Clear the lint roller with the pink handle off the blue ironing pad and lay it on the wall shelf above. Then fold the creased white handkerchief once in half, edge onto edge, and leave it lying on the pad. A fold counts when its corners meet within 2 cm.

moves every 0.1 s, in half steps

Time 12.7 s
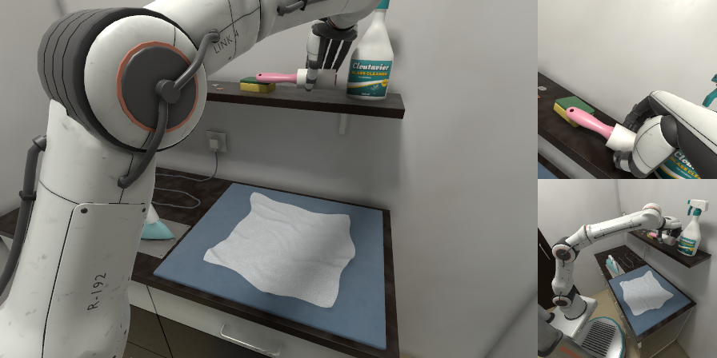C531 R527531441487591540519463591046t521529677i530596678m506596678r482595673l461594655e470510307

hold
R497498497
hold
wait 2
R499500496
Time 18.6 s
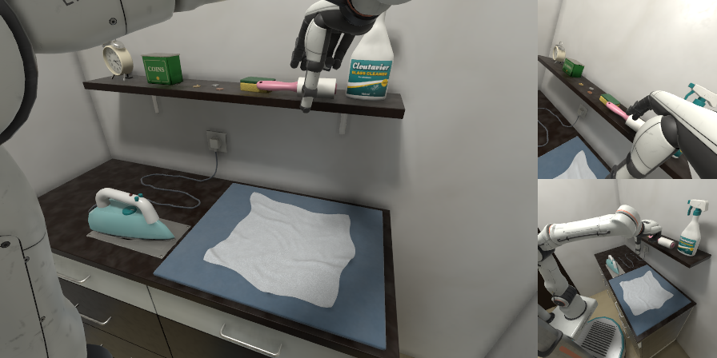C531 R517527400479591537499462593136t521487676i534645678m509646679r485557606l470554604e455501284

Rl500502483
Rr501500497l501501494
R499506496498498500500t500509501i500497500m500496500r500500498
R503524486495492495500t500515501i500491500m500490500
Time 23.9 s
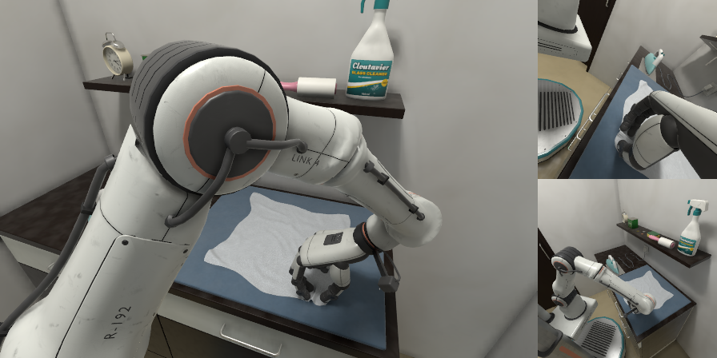C531 R527638351499600500408500540009t523556672i533587676m509586674r486557591l470556581e487515300

Rt502525490i498486496m499487495r500500496l501501496
Rt501513495i499491498m500492498r500500496l501501497
R498500498t498475509i502508504m501511506r500500505l500499505
R498502498i502510504r500500503l500500504
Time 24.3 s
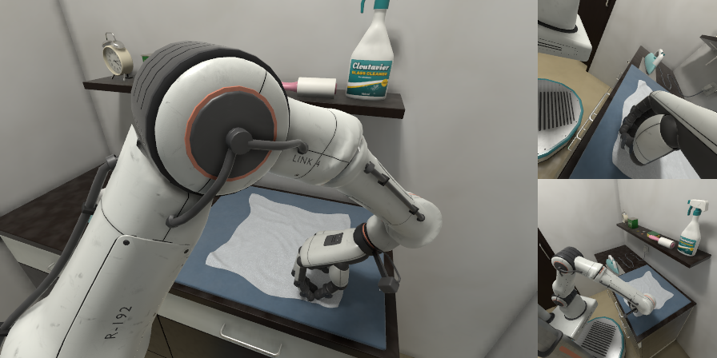C531 R527638351499600500408500540004t523557673i532582676m509584676r486556591l470556582e487515301

R498506500t498481507i502506503m501507504r500501505l500499505
R496506499i501505502
Rt499500502i501500502m500497501
Rt500510498i500498500m499496499r500500499l500500499
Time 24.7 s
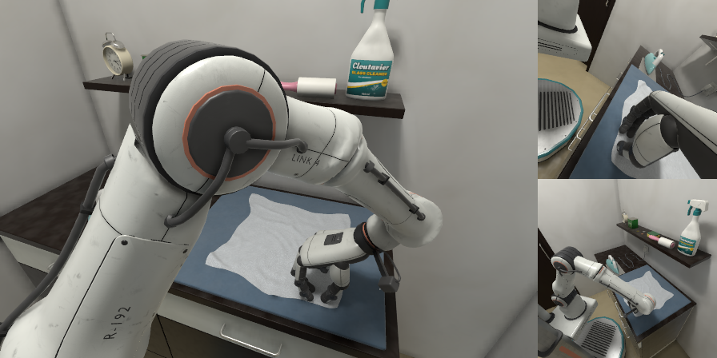C531 R527638351500600500408500540014t522549676i533584677m509586677r486557593l470556585e487515300

R498506500t502524492i499491497m499490495r500500496l501500496
R498506500t503530489i498488495m499487494
Rt503525490i498488496m499488495r500500496l501501496
Rr500500496l501501496
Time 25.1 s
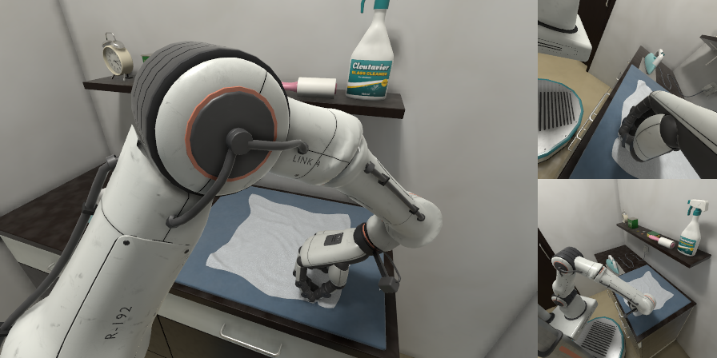C531 R527638351499600500408499540000t523567671i533579676m508576673r486557589l470556580e487515301

R498504500i498489496m500493497r500500496
Rt502515493i498490496m500494498r500501496l500501497
Rt501511496i498491498m500495499r499501496l500501497
Rt501507497i499493498m500497499r499501496l500501497
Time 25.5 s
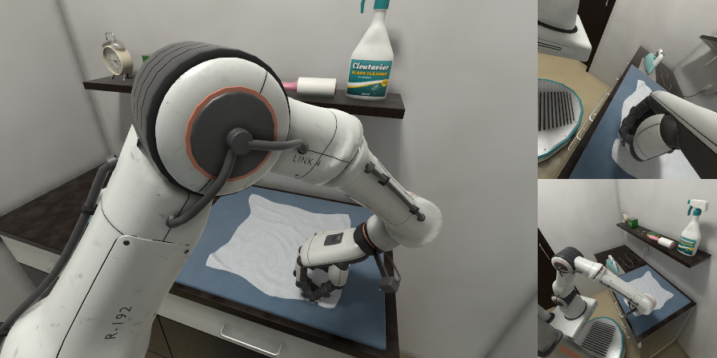C531 R527638351499600500408499540000t522566672i533578676m508575674r486558583l470558576e488515301

Rt502517492i498488496m500492497r499501497l500501497
R498506498t503522490i498487495m500491496r500502497
Ri497487495m500490496l500501498
Rt503522490i497487495r500502498
Ri497486495m499490495r499502499
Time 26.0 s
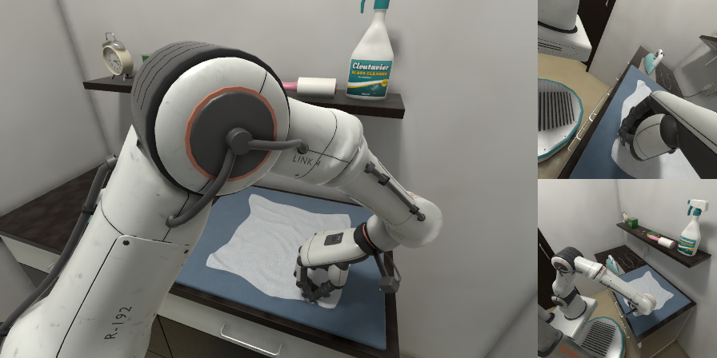C531 R527638351499600500408499540000t523567672i533578676m509574675r486560580l469559572e487515300

Rt503523490
hold
Rt503523489i497485494m500490495
Rt503523489
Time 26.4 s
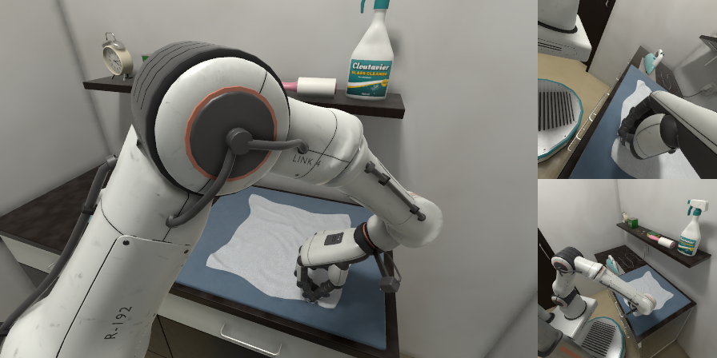C531 R527638351499600500408499540000t523567673i534578677m508574675r485561580l469559572e487515300

Rm500489495
hold
R497498497t502524488i496484494
R497484497
R496468501
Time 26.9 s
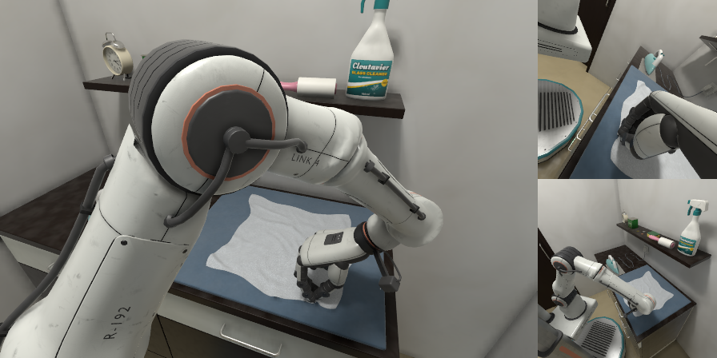C531 R527637351499600500408499540000t523567673i533578677m509574675r485561580l469559572e487515300

R493458503
R489458502
R489462502
R491474502
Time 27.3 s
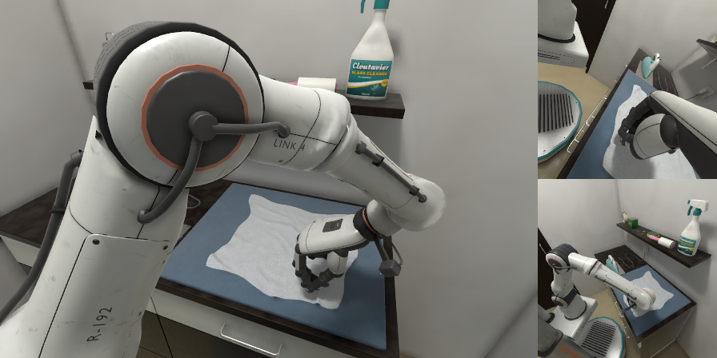C531 R526628351500600500408500540000t523567673i533578677m509574675r485561580l469559572e482511298

hold
hold
R511504494502500502500
R524510491t502518492i497487495m499492496r500500501l501499501
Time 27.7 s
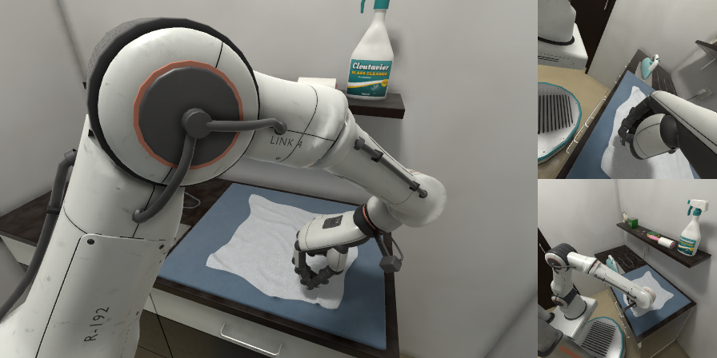C531 R526627351499600500408499540000t523567673i533578677m509574675r485561580l469559572e483512298

R529516488501500504500t499499499i499499499m499503500r501496504l500499502
R527518489501500504500t498481503i501509501m499513503r501495509l501496508
R518522494502500502500t497477503i501511501m499515503r500498508l500498507
R509526496t498480503r500500506
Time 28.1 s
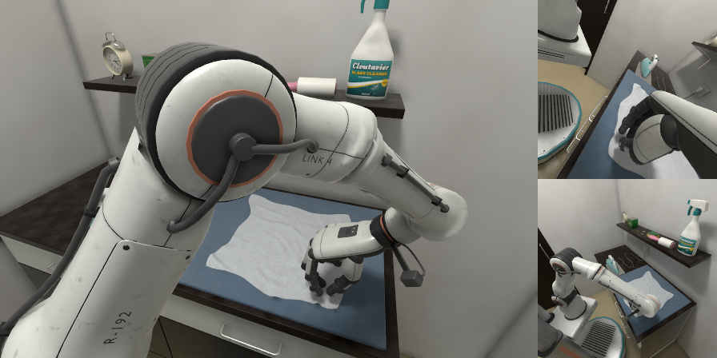C531 R532631349496600501408496540003t522558674i534583678m508582677r486556586l469556578e489516299

R502528498r500500503l501500502
R498524500t500498501m501501500r500500503l501500502
R496514499m501500500r500500503l501500502
R498504500i500499500l500500503
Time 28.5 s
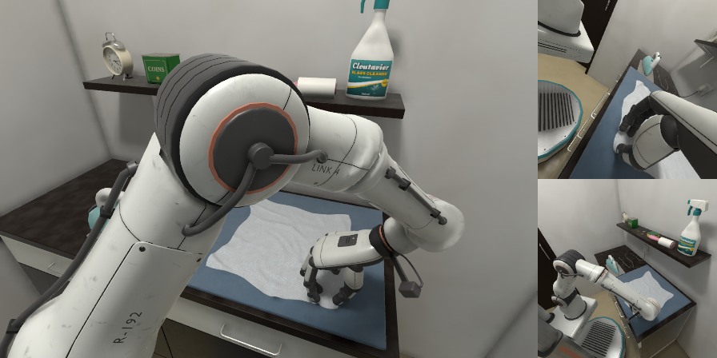C531 R532637349496600501408496540024t520544677i534589679m509589678r486557592l470556582e491517300

Rt501501500m500499499r500500502
hold
Rm500499500
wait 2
R498500502
hold
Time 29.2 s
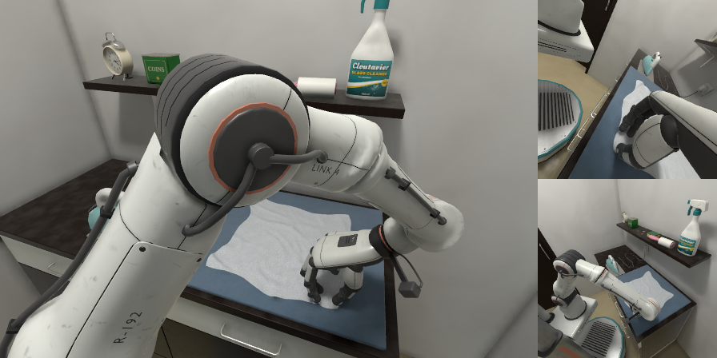C531 R533637349496600501408496540022t521544677i534588679m509588678r486557594l469556584e491517300

hold
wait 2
R498502500
R498506500
R498508500
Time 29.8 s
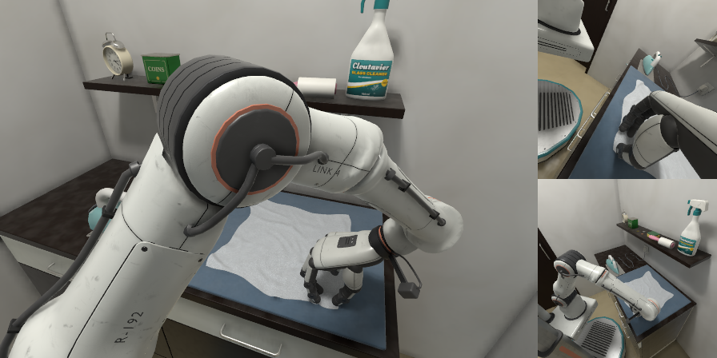C531 R533638349497600501408496540022t521545676i534588679m509588678r486557594l469556584e492518300

R498506500
R498508500
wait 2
R496506499
R496506499500500498500
Rt500499501
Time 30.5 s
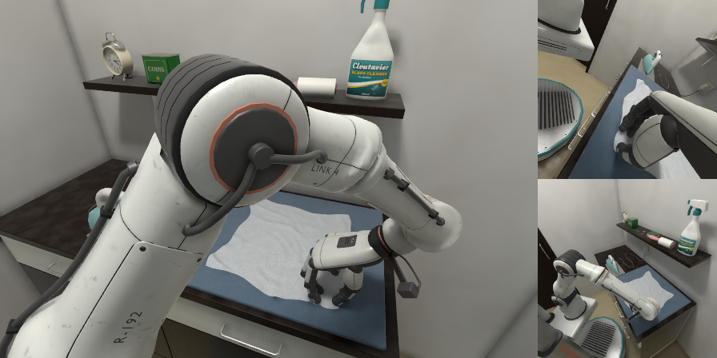C531 R533638349498600501408498540021t522546676i534588679m509588678r486557594l469556584e491517300

R496506499500500498500
Ri499500500
hold
R498506500i499500499
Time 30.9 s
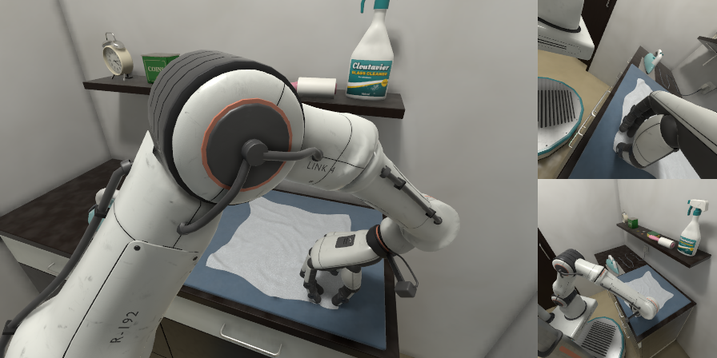C531 R533638349499600501408499540021t522546677i533588678m509588678r486557594l469556584e490517300

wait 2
Rt499498500i501500500
hold
R496506501497500497500
R496506501495500493500
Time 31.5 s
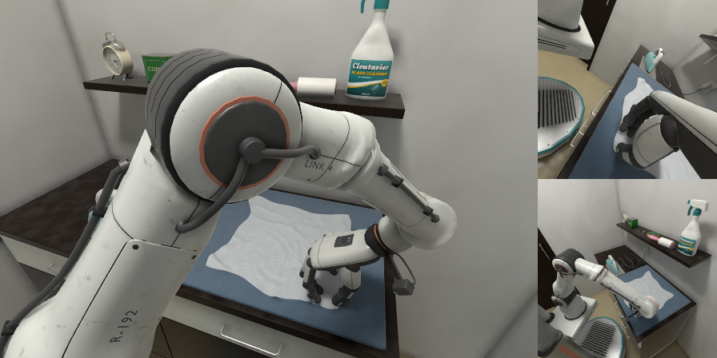C531 R532638349501600499408501540021t521545677i534587677m509588678r486557594l469556584e490516300

R496506499497500493500t499498501
Ri500501501
Rt500501500
Ri500502501m500501500
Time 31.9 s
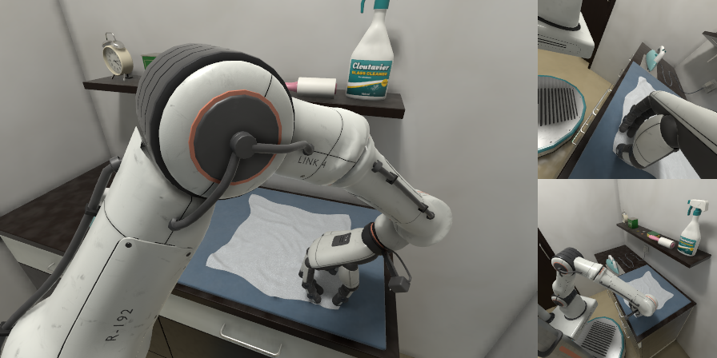C531 R532638349503600499409503540022t521544677i534587678m509588678r486557594l469556584e488516300

hold
R498506500i500502501
hold
R500506500502498500500
R500508498502498502500i500503501
hold
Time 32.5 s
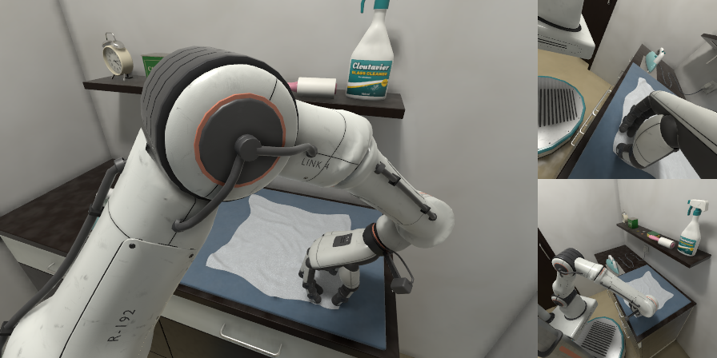C531 R532638349501600500408501540022t521544677i533587678m509588678r486557594l469556584e489516300

hold
R498506500t501500500i500504501
hold
Ri501504501
hold
Rt501502500i501500501m500498500
R498506500502500500500t501508498i500498500m500497499r500501499
Rt501515496i499494499m500494498r500500496l501500497
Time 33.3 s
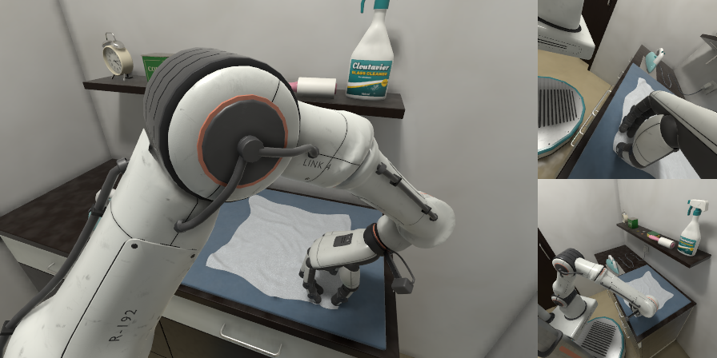C531 R532638349500600500408500540018t522547676i534586678m509587678r486557593l469556584e490516300

R500506498t502522493i498491497m500490496l501501496
R500506498i499491497r500500496
R500506498t501510496m500494498r500500496l501501496
Ri500496499r500500496
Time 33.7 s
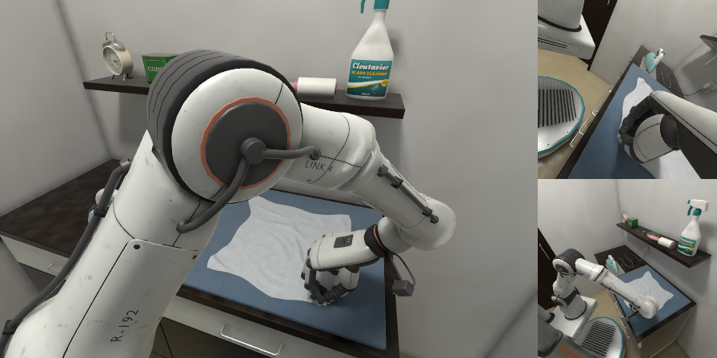C531 R532638349500600500408500539000t523565671i532579676m509578674r486557589l470557580e490517300

R498506498t500505498r500501496l500501497
Rt500505499r499501496l500501497
Rt500503500m500499500r499501496l500501497
Rt500501501i500498500m500500501r499501496l500501497
